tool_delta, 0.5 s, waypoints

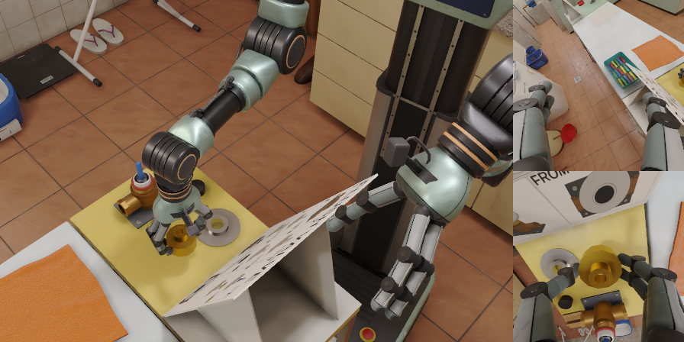R -133 946 624, 0 100 -1, -86 0 -51, 49, tips 0 -32 144, 12 34 146, -12 33 146. L 125 552 338, -63 66 -41, -25 34 91, 126, tips 0 75 145, 12 -74 147, -12 -74 147. Base. Camera 1036, 1 77 64, 100 -1 0

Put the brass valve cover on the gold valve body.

R436503415500501431485t500534486i500471492m500472492 L500500500500500500500 B500500500
